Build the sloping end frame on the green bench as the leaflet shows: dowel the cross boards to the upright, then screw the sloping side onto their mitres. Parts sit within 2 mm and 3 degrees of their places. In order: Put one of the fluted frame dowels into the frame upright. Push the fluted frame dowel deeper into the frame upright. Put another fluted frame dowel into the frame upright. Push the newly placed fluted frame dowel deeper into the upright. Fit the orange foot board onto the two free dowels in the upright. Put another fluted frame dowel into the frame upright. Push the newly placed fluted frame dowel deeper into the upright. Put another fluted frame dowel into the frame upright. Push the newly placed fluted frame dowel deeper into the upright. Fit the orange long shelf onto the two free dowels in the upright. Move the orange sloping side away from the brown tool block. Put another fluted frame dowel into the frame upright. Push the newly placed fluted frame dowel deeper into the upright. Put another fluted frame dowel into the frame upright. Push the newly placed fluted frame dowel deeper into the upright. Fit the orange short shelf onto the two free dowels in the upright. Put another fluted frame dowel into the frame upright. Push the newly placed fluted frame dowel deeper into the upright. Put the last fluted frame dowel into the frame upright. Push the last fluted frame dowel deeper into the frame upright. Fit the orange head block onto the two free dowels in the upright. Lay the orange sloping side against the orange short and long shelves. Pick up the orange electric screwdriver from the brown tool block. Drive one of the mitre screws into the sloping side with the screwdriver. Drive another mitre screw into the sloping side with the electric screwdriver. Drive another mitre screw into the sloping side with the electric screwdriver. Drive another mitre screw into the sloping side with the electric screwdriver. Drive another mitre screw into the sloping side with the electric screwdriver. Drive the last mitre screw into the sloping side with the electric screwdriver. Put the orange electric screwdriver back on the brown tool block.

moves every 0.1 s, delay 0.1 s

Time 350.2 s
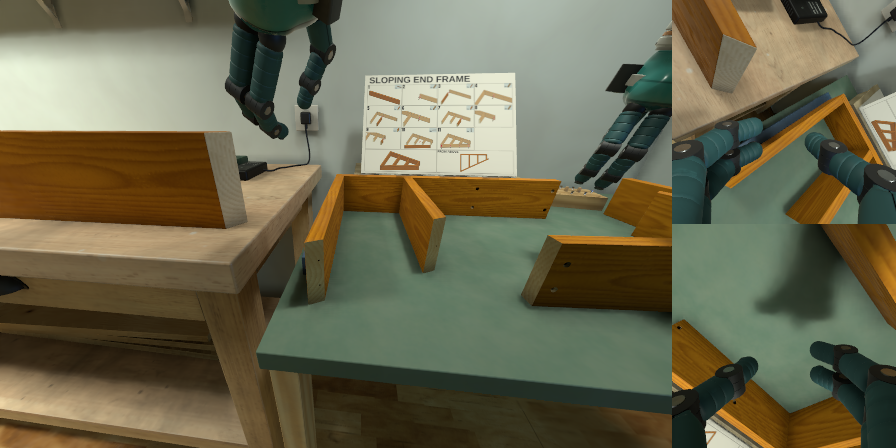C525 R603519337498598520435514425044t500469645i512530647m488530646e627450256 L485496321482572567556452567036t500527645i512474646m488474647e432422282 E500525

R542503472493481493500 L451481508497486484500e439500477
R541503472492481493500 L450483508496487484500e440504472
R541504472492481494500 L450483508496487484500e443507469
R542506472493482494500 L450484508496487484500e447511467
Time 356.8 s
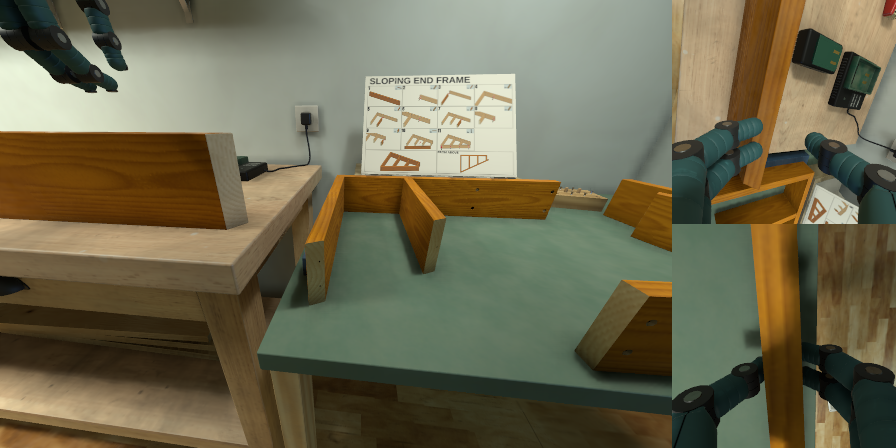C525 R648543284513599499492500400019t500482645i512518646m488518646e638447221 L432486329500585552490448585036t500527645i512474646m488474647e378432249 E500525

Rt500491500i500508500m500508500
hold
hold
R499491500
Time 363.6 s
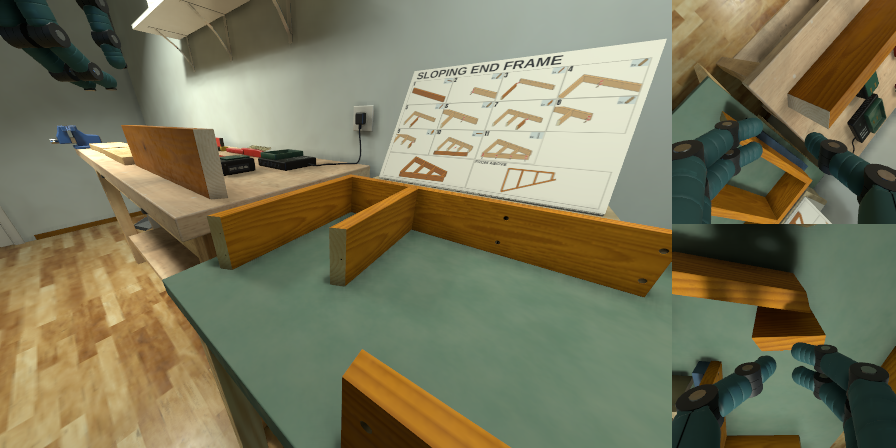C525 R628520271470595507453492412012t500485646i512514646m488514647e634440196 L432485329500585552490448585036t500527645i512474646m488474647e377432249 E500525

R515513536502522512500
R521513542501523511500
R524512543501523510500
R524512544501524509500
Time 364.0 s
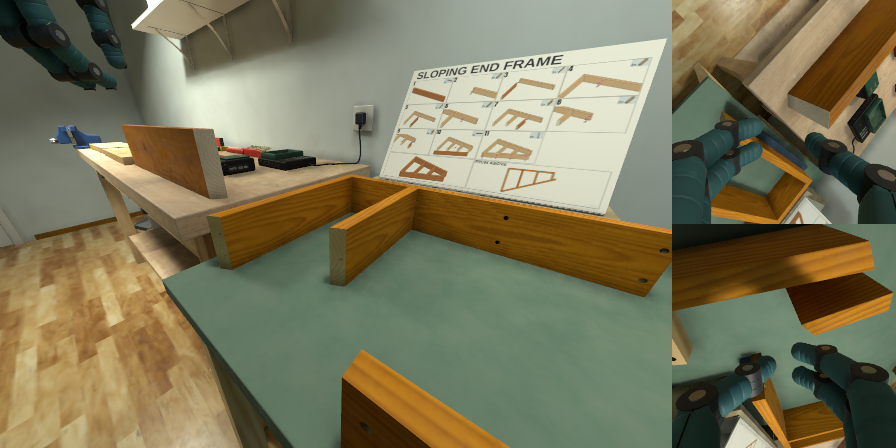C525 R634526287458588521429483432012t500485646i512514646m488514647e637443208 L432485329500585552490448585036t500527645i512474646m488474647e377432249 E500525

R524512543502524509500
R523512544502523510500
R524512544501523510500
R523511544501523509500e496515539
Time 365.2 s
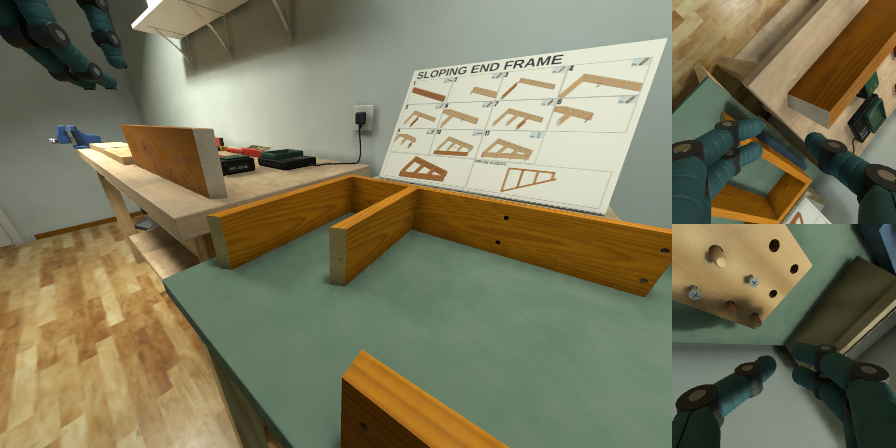C525 R659534335462573558411455499012t500485646i512514646m488514647e632466252 L432485329500585552490448585036t500527645i512474646m488474647e377432249 E500525

hold
hold
R500504500
R501509500
R501514500499500500500
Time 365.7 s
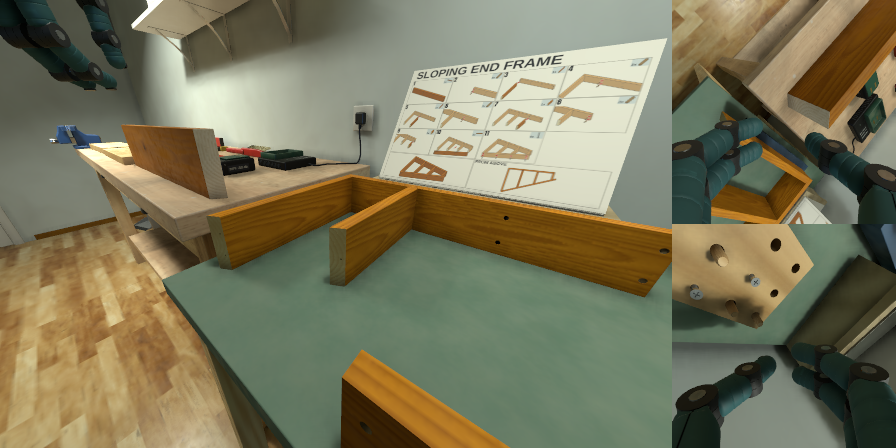C525 R659535335463573558411455499012t500485646i512514646m488514647e632466252 L432485329500585552490448585036t500527645i512474646m488474647e377432249 E500525

R501517501t500501500m500499500
R501516500t500504498i500497499m500497499
R501513500t500501500i500501500m500499500
R501510500500501499500i500499500
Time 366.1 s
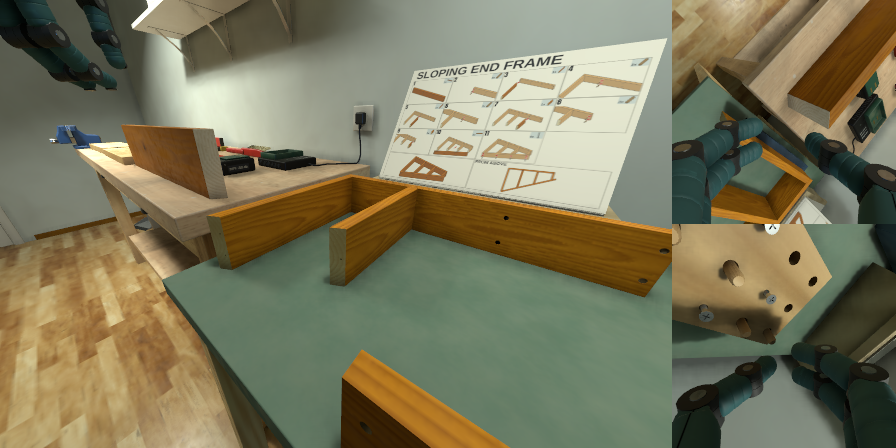C525 R660541335463573557411455499011t500486645i512514646m488513647e630472254 L432485329500585552490448585036t500527645i512474646m488474647e377432249 E500525

R501510500
R500507500
R500506500
hold
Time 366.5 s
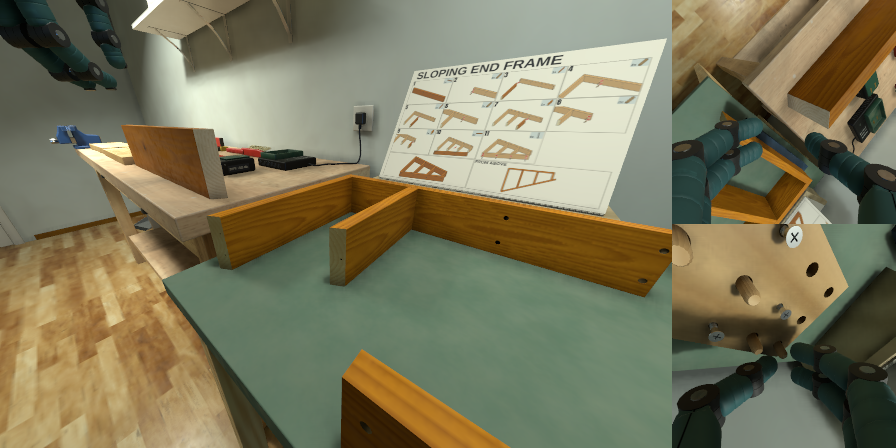C525 R660545335464574557410456500010t500486645i512513646m488513647e630475255 L432485329500585552490448585036t500527645i512474646m488474647e377432249 E500525

hold
hold
R498503500499499501500t500504501i500496500m500495500
R497504500
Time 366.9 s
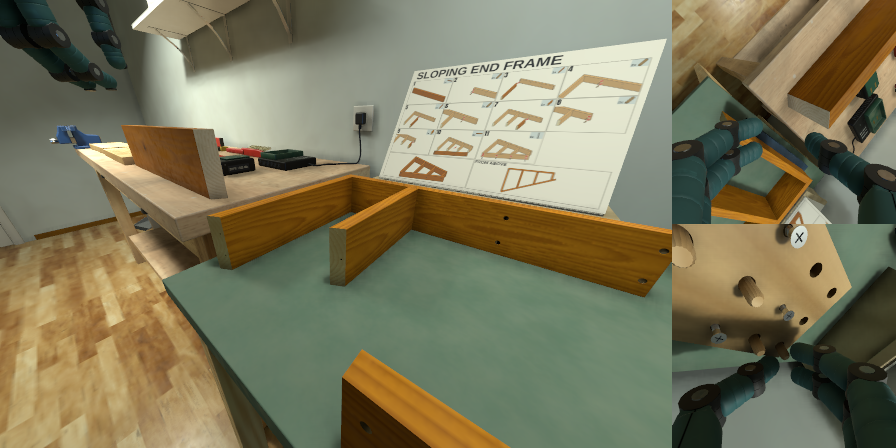C525 R660545335464573558410456500009t500487645i512513646m488513647e630476255 L432486329500585552490448585036t500527645i512474646m488474647e377432249 E500525

R498505500499499501500t500504501i500496500m500495500
Rt500499501i500500501m500495500
Rt500500499i500498499m500499499
R499504500t500502499i500495498m500497499
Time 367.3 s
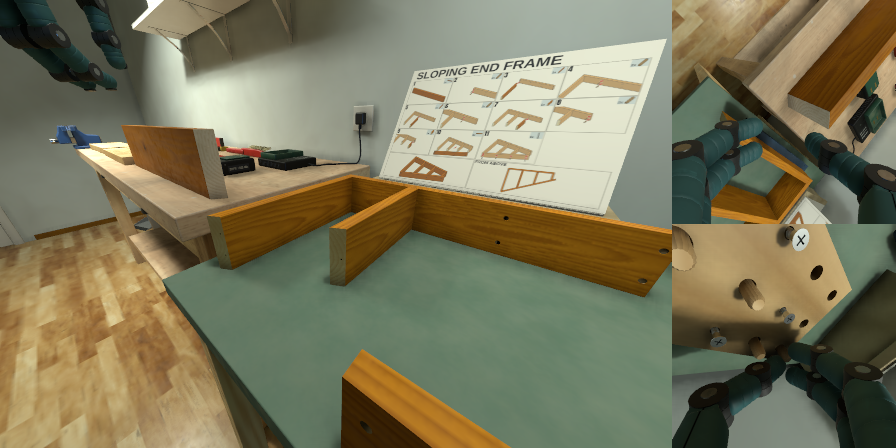C525 R660546335463573557411455499000t500493645i512512647m488508647e628478256 L432486329500585552490448585036t500527645i512474646m488474647e377432249 E500525

Rt500503498i500494497m500498498
hold
Rt500502500i500494498
R499502500
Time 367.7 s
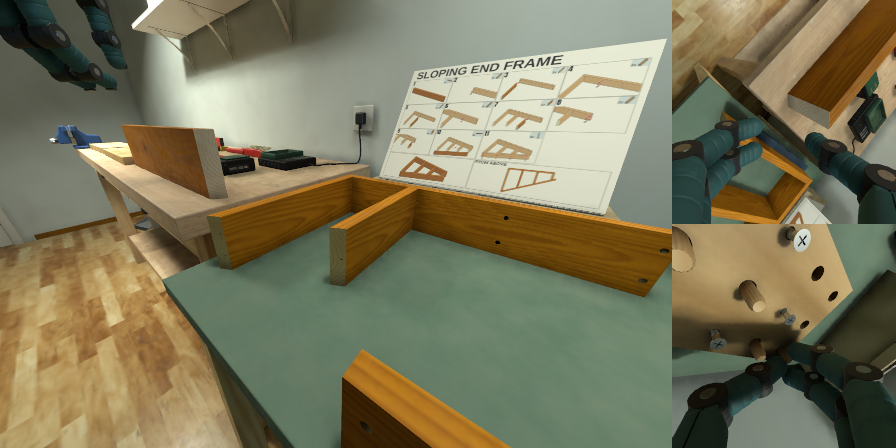C525 R660546335463573557411455499000t500494644i512511647m488505645e628479256 L432486329500585552490448585036t500527645i512474646m488474647e377432249 E500525

hold
R499500500
R499498500
R499495500
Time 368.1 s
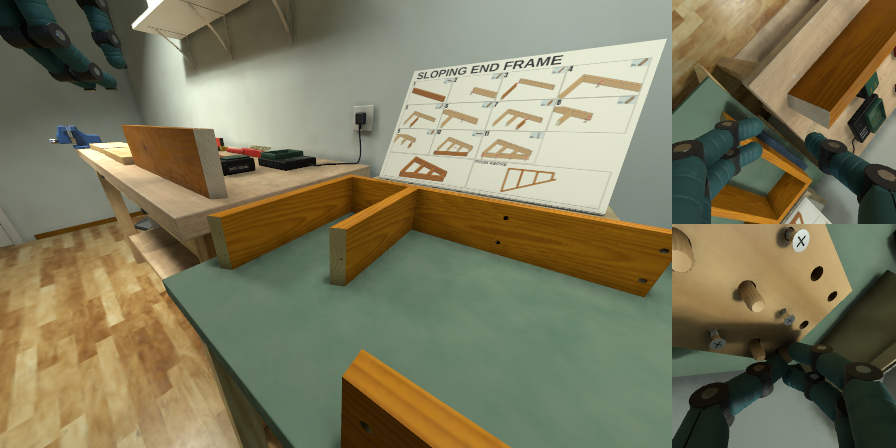C525 R660546335463574556411455499000t500494644i512512647m488505645e628478256 L432485329500585552490448585036t500527645i512474646m488474647e377432249 E500525

R500492500t500501499i500496498m500500501
R500489500m500501501
R500488500t500501500
R500488500i500497499
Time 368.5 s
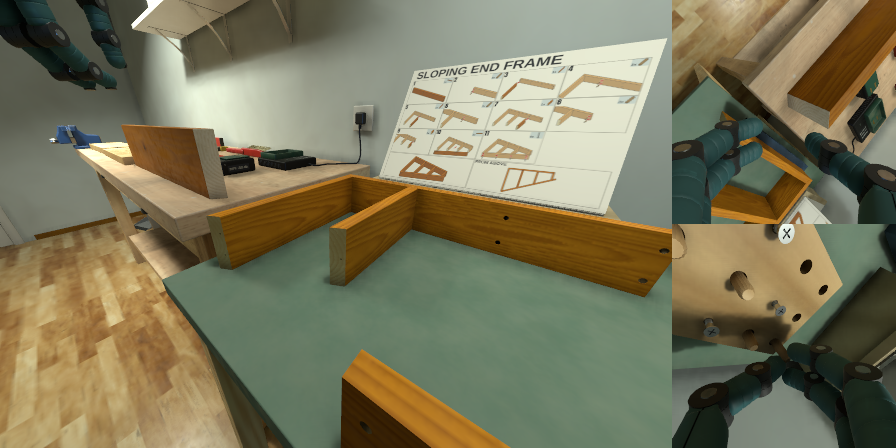C525 R660543335462574556411455499000t500493645i512511646m488506646e629475255 L432485329500585552490448585036t500527645i512474646m488474647e377432249 E500525

R499489500
R500492500
R500495500
R501497500
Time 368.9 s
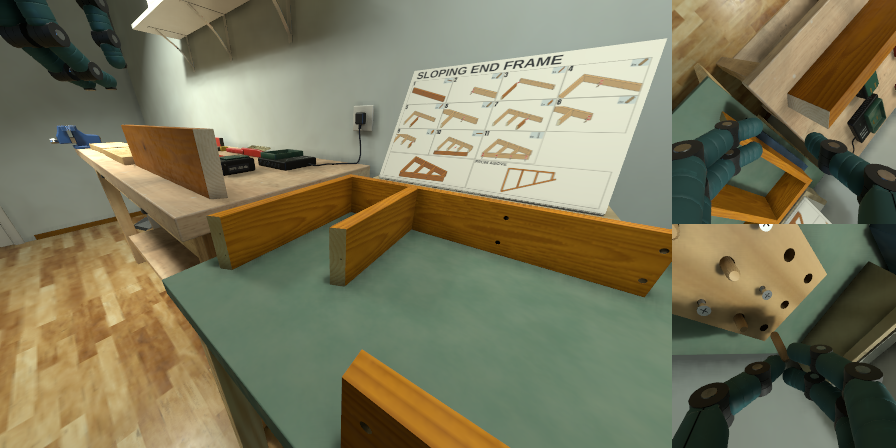C525 R660539335462574556411455499000t500492646i512511646m488506646e630470254 L432485329500585552490448585036t500527645i512474646m488474647e377432249 E500525

hold
R500500500
hold
R500499500
R499491499500499499500
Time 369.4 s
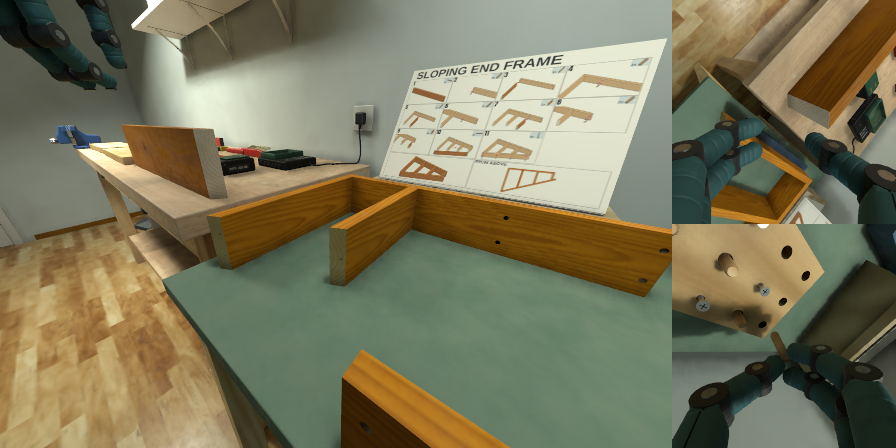C525 R660538335462574556411455499000t500492646i512511646m488506646e630470254 L432485329500585552490448585036t500527645i512474646m488474647e377432249 E500525

R495482498500498498500
R485481496500495494500
R474486493500491489500e506459477
R468489491500489487500t500503499m500499500
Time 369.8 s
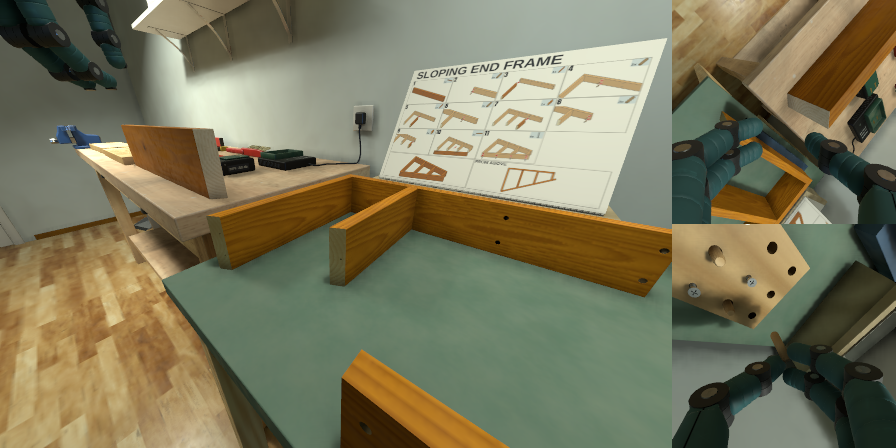C525 R657532335464575555409459496000t500492646i512511646m488506646e632462249 L432485329499585552490448585036t500527645i512474646m488474647e377432249 E500525

R466489490499488486500
R465489490499487485500
R464488491500487485500
R464489490500487486500
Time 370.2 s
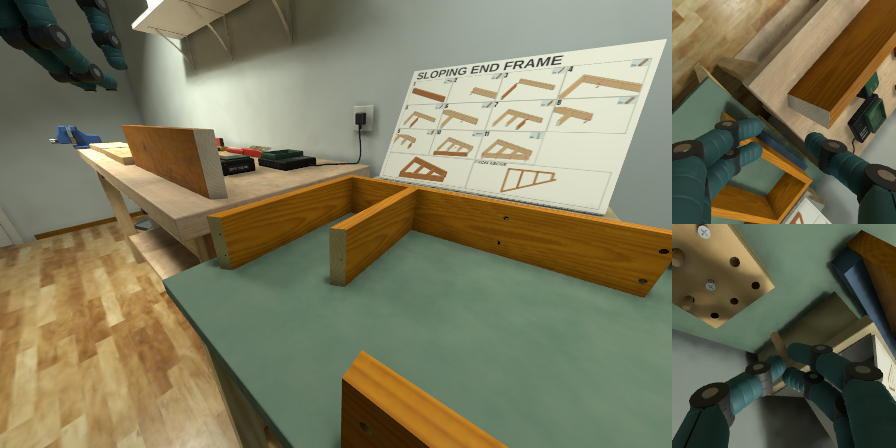C525 R643528331471582549404479480000t500493645i512511647m488505646e634448238 L432486329500585552490448585036t500527645i512474646m488474647e377432249 E500525

R465489490499487486500
R466490491499488485500
R465489491500488485500
R465489490500487485500
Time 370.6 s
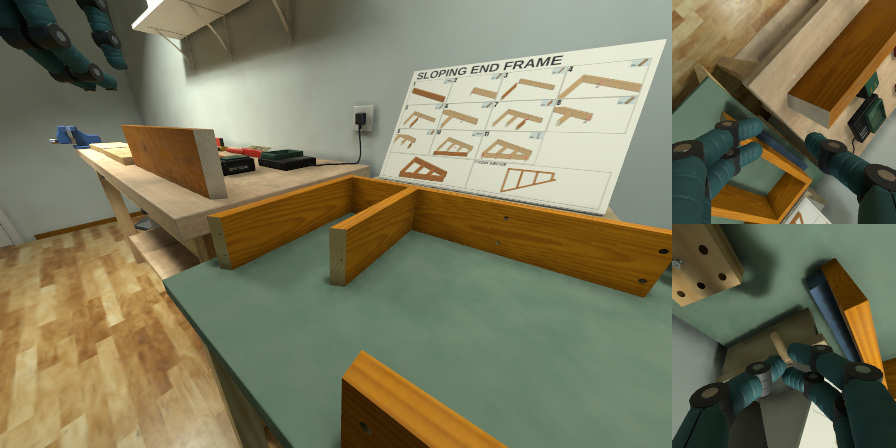C525 R628523326481587545407499462000t500493645i512511647m488505646e636444231 L432486329500585552490448585036t500527645i512474646m488474647e377432249 E500525

R466489490499487485500
R466490491499487485500
R466490491500488485500
R467493493500488485500
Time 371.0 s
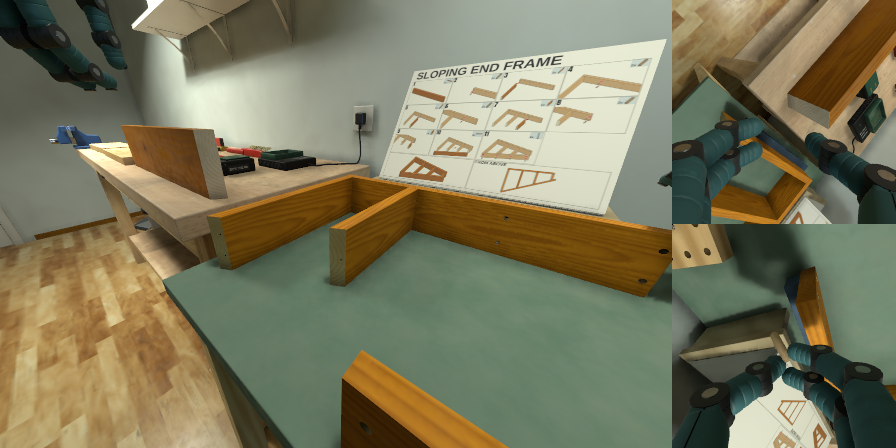C525 R613518322493591542418519445000t500493645i512511647m488505646e636443229 L432486329500585552490448585036t500527645i512474646m488474647e377432249 E500525

R469497495500488485500
R472503498500487486500
R474508500499487486500
R477513502499488486500
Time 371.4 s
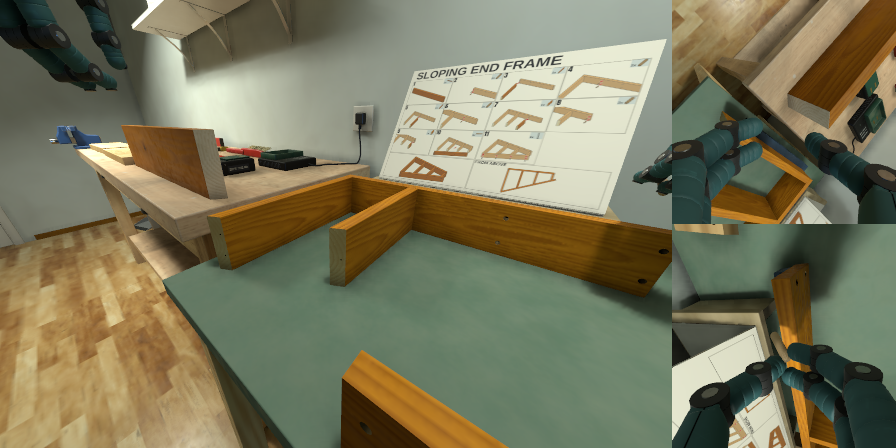C525 R600517320505591542436535432000t500493645i512511647m488505646e634441234 L432486329499585552490448585036t500527645i512474646m488474647e377432249 E500525

R479517504500488485500
R479519505500487485500
R479519506500487486500
R480519505500488486500
